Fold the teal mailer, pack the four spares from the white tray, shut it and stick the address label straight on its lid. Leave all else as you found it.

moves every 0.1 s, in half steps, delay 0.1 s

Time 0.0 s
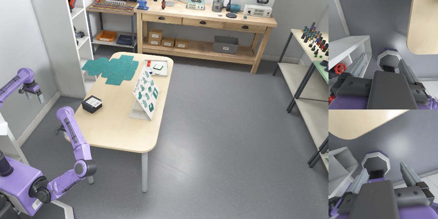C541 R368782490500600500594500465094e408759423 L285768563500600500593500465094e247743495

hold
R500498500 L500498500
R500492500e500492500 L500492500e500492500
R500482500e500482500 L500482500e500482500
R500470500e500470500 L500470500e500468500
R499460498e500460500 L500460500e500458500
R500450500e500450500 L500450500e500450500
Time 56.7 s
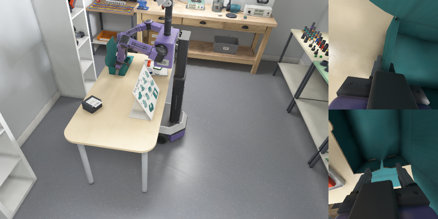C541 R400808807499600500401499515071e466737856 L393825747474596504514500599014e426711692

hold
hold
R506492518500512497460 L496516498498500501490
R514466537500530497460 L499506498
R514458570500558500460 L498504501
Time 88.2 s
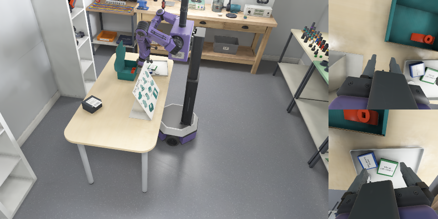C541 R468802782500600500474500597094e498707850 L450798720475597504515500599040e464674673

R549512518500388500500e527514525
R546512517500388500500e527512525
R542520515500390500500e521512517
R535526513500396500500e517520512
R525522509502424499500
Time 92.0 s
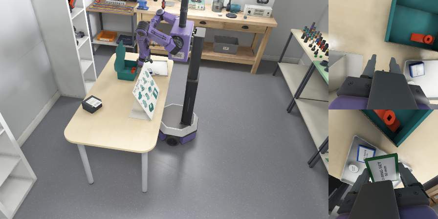C541 R458798781500600501440500580083e494707845 L450798720475597504515500599040e464673673

R377496459498572501500
R377500456500572503500
R378500451500572503500e450518407
R379508449500572503500
R389516452500570503500
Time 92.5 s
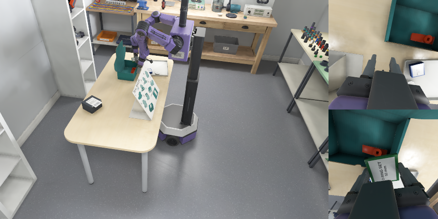C541 R433798772501600500486500599083e483709827 L450798720475597504515500599040e464673673

R420514466500550503500
R458510482500528503500
hold
R498502501
hold
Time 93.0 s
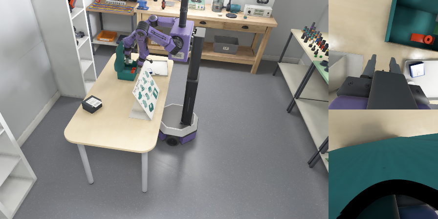C541 R421800767500600500514500599083e480712817 L450798720475597504515500599040e464673673

hold
R482540504
R469582506501502502500e498564461
R471622505e502590448
R482632504501502504500e507594447
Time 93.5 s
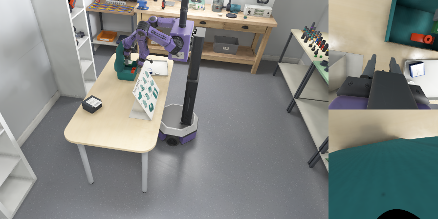C541 R418807767500600500514500599083e479720812 L450798720475597504515500599040e464673673

R494612502
R498578501
R500542500
hold
R500506500
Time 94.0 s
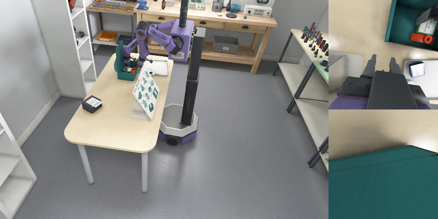C541 R416825768498600500515500599083e481731806 L450798720475597504515500599040e464673673

hold
hold
hold
R500500500500500500510 L518500536499490496540
R500492500500500500508 L538500575499482488540
R500454500 L554502608498474484540
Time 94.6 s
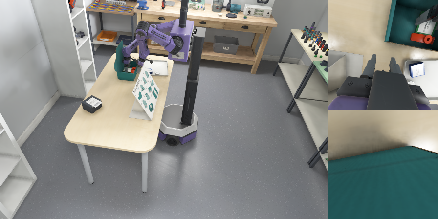C541 R416826768498600501515500599092e481731806 L451798722476597503512500599054e464674677

R501410502 L559502619499472483521e497520594
R501372502 L562502622501472482500e498528585
R504362505497498500500 L562502619502472480500e498532575
R518380519485492507500 L564502618504472482500e501536576
R535406541470486513500 L561506617504472482500e502540574
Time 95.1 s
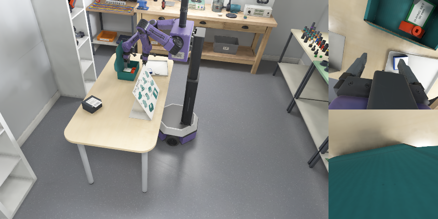C541 R416806768497600500514501599091e480716816 L463798745488599499493500600090e464679696

R548440569458482518500 L557520613504470482500e501552573
R554460589452480520500e592502674 L551536602504472482500
R551474602451480518500e610524660 L536534569503480488500
R548480607449478517500e623536642
R542480609448478515500e623540615 L505508509503496498500
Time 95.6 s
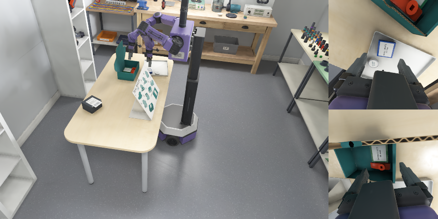C541 R426795783487595470500530595091e498714849 L473803765499600499474501597090e464688708

R539478612448478515500e620544592 L500502500
R537478616450480514500e610542569
R537480619449480512500e595540550
R537480619447480511500
R534480613447480511500
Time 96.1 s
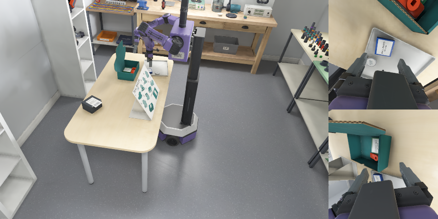C541 R434791805486577438483560578091e519722864 L473803766500600500473500596090e464689707

R524482583461486508500
hold
hold
hold
hold
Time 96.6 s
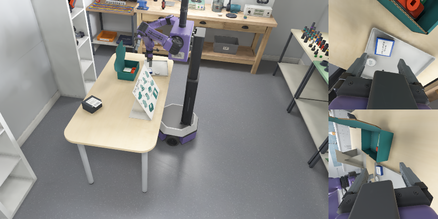C541 R438788818488561422474574562091e522725865 L473804766500600500474500596090e464689707

hold
L500536503
L498574504
L498604504e499574534
L498606504e496584524
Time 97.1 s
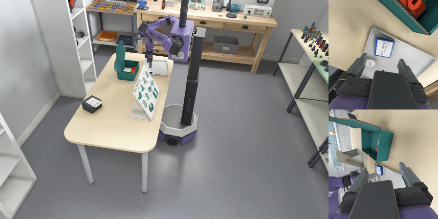C541 R438788818488561422475574562091e522725865 L473810766500600500473500596090e464695711

L498586501e493578511
L500560500e494560502
L500532497e495536496
hold
L500504500
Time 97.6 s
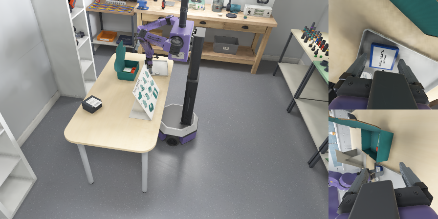C541 R438788818488562422475574562091e522725865 L473824766500600500474500596090e463706712

hold
hold
hold
L500500500500500500469
hold
hold
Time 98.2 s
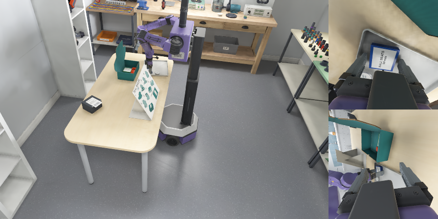C541 R438788818488561422475574562091e522725865 L473825766500600500474500596069e463707712

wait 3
L499496498
L499488498
L493464498500504500500
L484428495500510500500
L467402490500516500500e487436454
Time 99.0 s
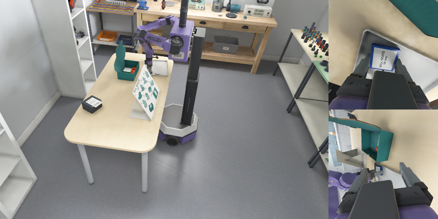C541 R437788818488561422475574562091e522725865 L472822766500600500474500597069e462703711

L446390486500518500500e482438435
L428396480500520500500e481454426
L413404476500520500500
L406422467499522498500
L398442457499520498500
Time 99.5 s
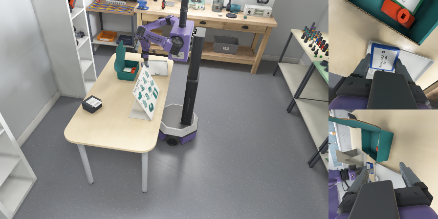C541 R438788818488561422475574562091e522725865 L460801763500600501487499599069e459692697

L395468447500520500500e485506428
L392492437500520500500e484522431
L390506434500520500500e485534438
L386506434498522501500e488536446
L385508437498522501500
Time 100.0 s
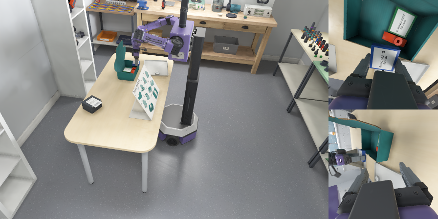C541 R438788818488561422475574562091e522725865 L441796753501600500501500600069e456695685

L386514442500520503500
L406516451501516502500
L440512468
L473506485500506500500
hold
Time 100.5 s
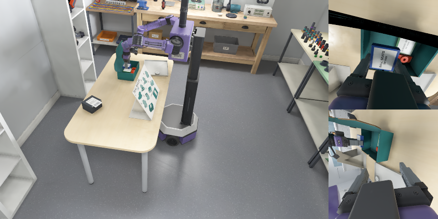C541 R437788818488562422475574562091e522725865 L419799742500600501514499599069e455702678

hold
hold
L475522504
L452548507
L452578507e499578541
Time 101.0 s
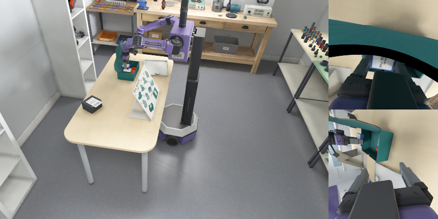C541 R438788818488562422475574562091e522725865 L417801742500600500515500599069e455705681

L469598506e504582535
L490604503
L498598501
L502578499
L500556500
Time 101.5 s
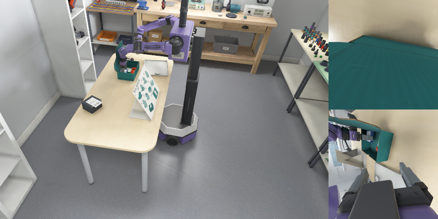C541 R437788818488562422475574562091e522725865 L412820743501600500515500599069e456721688

L500532500
hold
hold
hold
hold
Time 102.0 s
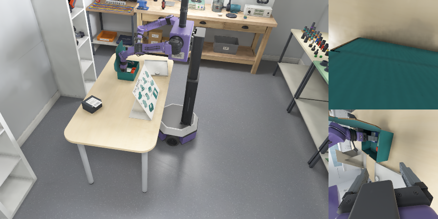C541 R438788818488561422475574562091e522725865 L412825743500600500515500599069e457723689

L500500500500500500510
L500500500500500500508
hold
hold
L500492500
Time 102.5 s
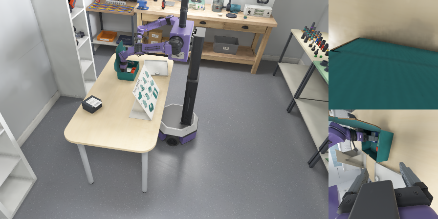C541 R438788818488561422475574562091e522725865 L412825743500600500515500599077e457723689

L500454500
L499408498e489434466
L500372500e488414456
L508362501500502500500
L536382507500514500500
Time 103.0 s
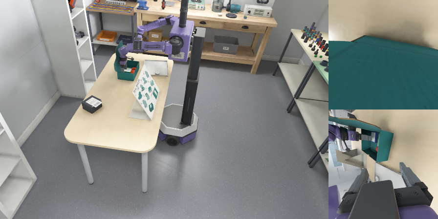C541 R437788818488561422475574562091e522724865 L412808743500600500515500599077e455711684

L569412514499530498500
L603450521499542498500e503446475
L621476525499548498500e504464482
L632494526499548498500e504474492
L635502527499548498500e503482500
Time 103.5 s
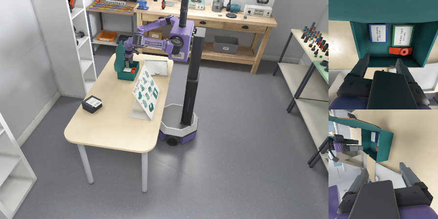C541 R438788818488561422475574562091e522725865 L428797746499600500537500593077e455701679

L635504527499548498500
L633504528500550497500
L633504528500550497500e502488526
L635506527502548499500e503492533
L632504526500548500500e504496540
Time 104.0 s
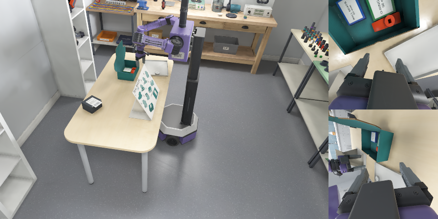C541 R438788818488561422475574562091e522725865 L458798753500600500568500573077e456697682

L632504526500548500500e505498549
L632504526500548500500e508498559
L632508526499548498500e509504564
L624524525499548498500e510518568
L611538522499546498500e511534570
